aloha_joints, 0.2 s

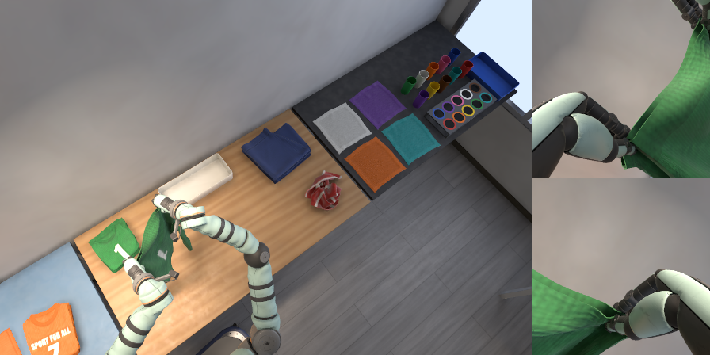R joints 117 60 -56 62 108 -90 45, 616 -225 1433, 37 9 -92, 90 21 38, 0, tips 13 35 105, 18 42 105, 3 38 106. L joints 142 29 -76 63 113 -115 107, 506 -49 1435, 38 5 -92, -91 -12 -38, 0, tips 11 -35 105, 18 -41 105, 4 -41 105. Torso joints 270. Base. Camera 109 -170 2662, 26 -30 -92, -66 -75 5
[2.482, 0.505, -1.323, 1.095, 1.972, -2.013, 1.865, 0.00, 0.011, -0.035, 0.105, 0.018, -0.041, 0.105, 0.004, -0.041, 0.105, 2.047, 1.048, -0.981, 1.077, 1.880, -1.571, 0.780, 0.00, 0.013, 0.035, 0.105, 0.018, 0.042, 0.105, 0.003, 0.038, 0.106, 0.270, 0.000, 0.000, 0.000]

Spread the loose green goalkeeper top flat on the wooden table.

[2.514, 0.410, -1.359, 0.963, 1.997, -2.064, 1.904, 0.00, 0.018, -0.072, 0.082, 0.014, -0.017, 0.091, 0.004, -0.030, 0.098, 2.043, 1.008, -0.966, 0.971, 1.865, -1.543, 0.685, 0.00, 0.018, 0.072, 0.081, 0.015, 0.017, 0.091, 0.005, 0.026, 0.098, 0.270, 0.000, 0.000, 0.000]
